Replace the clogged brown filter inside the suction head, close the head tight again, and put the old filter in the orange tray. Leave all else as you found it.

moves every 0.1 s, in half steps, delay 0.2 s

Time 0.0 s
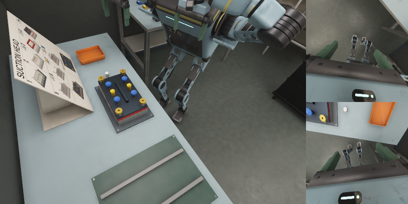C553 R465592431501600500420501560110e438560498 L542593413499600501420499561110e605562372

hold
B501501499
B503504496
B506509493
B508514489
B511518485
B514521482
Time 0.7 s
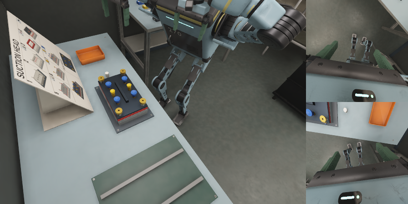C553 R465592430501600499421501561110e439560497 L542593412500600500421499562110e604562370

B517525479
B519528476
B520530474
B521532472
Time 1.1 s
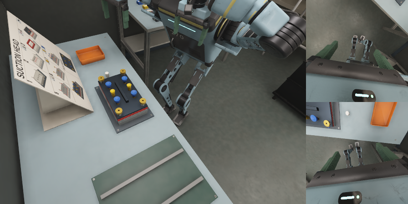C553 R465592425501600499424501565110e443560494 L541593403500600501425499566110e601562358

B523535470
B524536469
B524536469
B524536469
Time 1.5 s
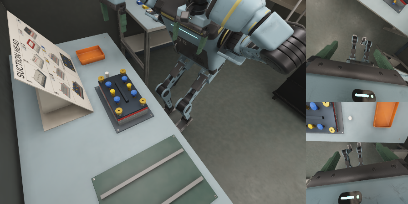C553 R465592418501600499430501571110e448560489 L538593390500600501430499572110e594562340

B524536469
B524535470
B523534471
B521532473
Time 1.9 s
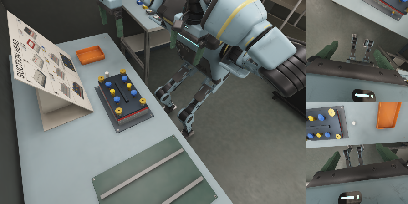C553 R463592410500600499437501578110e453560482 L534593375500600501438499578110e584562320

B519529475
B518527477
B516524479
B513520483
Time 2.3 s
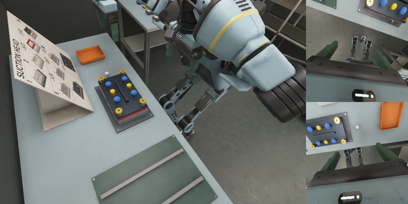C553 R461592403500600499444501583110e458560476 L529593362500600501444499583110e574562303

B510516487
B507511490
B505507493
hold
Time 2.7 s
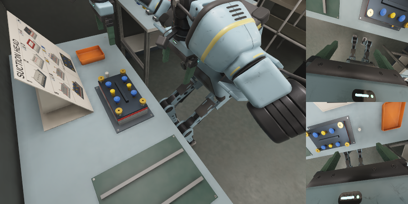C553 R460592399500600500448501585110e460560471 L525593354500600501449499586110e567562292

hold
hold
hold
hold
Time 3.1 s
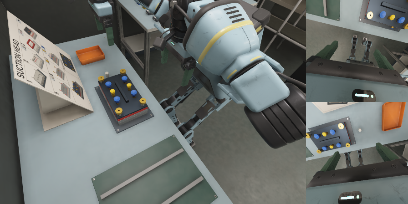C553 R459592398500600499449501586110e460560471 L523593352500600501450499587110e565562291

hold
hold
hold
R498506496500526500460 L496504499500520500460
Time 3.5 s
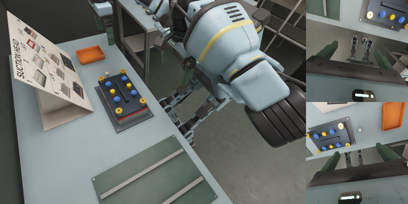C553 R459592398500600499449501586110e460560471 L524593352500600501450499587110e565562291

R497512490502554501460 L490510497498544499460
R496518485502578501460e507486490 L483518496498568499460
R496520482500596500460e510484490 L480520493500584500460
R494522481499604502460e510484490 L479522495500590500463e484522498
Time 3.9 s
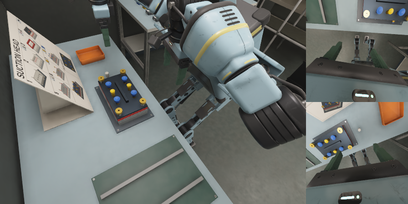C553 R459594397500600500475500597087e461560470 L522595352500600500471500596080e563564290

R494522481499604502470e508486489 L479522495500590500500e493510500
R496522482499604502500e509484487 L479520495500592500500e496506499
R497522480500604500500e508488486 L479520495500592500500e490512500
R495522479500602500500e497504483 L480520493500590500500e494508501
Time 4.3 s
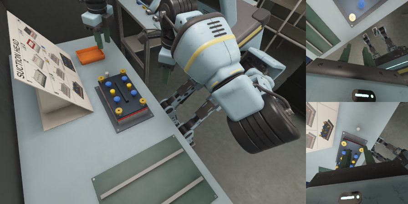C553 R458598392500600500550500586036e463556468 L517599351500600500538500592036e559569290

R494522481499600502500 L480520493500588500500e498504499
R496522482499600502500e496508485 L479520495500588500500e494506501
R496520482499600502500e496508485 L481520496500588500500e487516501
R494522481499600502500e497506483 L481520496500588500500e492508501
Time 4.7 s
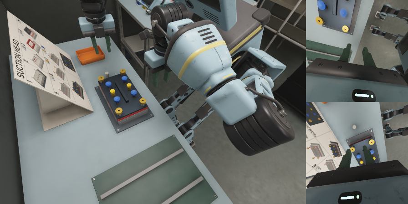C553 R457603388500600500596500527036e463555464 L513604350500600500588500548036e558571290

R495522479499600502500e496508482 L479520495500588500500e492510501
R496522482500600500500 L482520494500588500500e492510501
R496522482500600500500 L479522495500590500500e492510501
R496520482499600502500e497506483 L479520495500590500500e489518502
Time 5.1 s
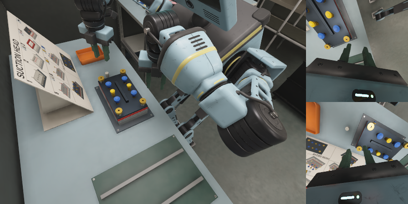C553 R456608384500600500588500453036e462557460 L508608349500600500599500483036e556573290

R496522482499602502500 L482520494500590500500e492510501
R494524484499604502500 L481522496500590500500e494506501
R497524483499606502500 L482524494500592500500e489516502
R497524483500606500500 L485526497500594500500e487530498
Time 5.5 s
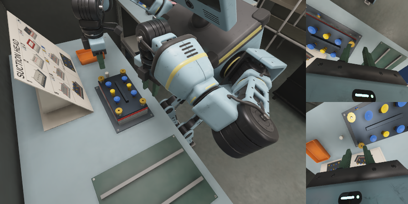C553 R454613380500600500530500405036e462558456 L504613348500600500566500425036e554576290

R495526487500604500500 L485526497500594500500e488526499
R496526488499602502500e496508488 L488526496500590500500e497508500
R498524489499600502500e483528493 L490526497501586498500e498508499
R497522493500588500500e485528494 L491520499500574500500
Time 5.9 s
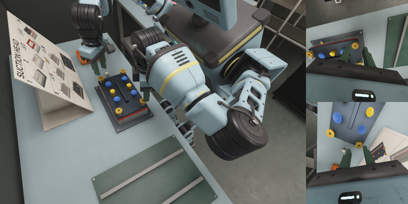C553 R453619377500600500453500412036e465555452 L501619347500600500501500400036e551581290

R497518493500566500500e489522495 L494516498500554500500
R501510496500540500500e492514497 L497510498500532500500
R500504500500518500500 L498504499500514500500
R500502500
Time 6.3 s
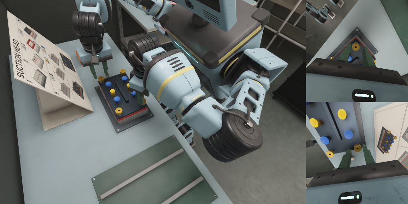C553 R453623375500600500412500452036e462560450 L499623346500600500454500411036e550583290

hold
hold
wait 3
R498504503500506500500 L499504504500504500500
R497510505499512502500 L497510508500508500500
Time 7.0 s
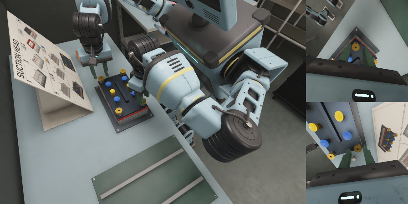C553 R453623375500600500410500456036e462561450 L499623346500600500451500413036e550584290

R495514504499514502500 L495514507500510500500
R496514502500514500500 L498514503500512500500
R499516502500516500500 L502514501500512500500
R502516501500516500500 L502516501500512500500
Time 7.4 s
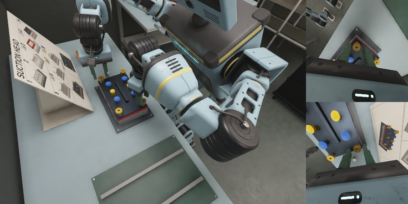C553 R452625376500600500407500463036e461561451 L498625348500600500447500415036e549585290

R500514500500514500500 L500514500500510500500
R500512500500512500500 L500512500500508500500
hold
L500502500
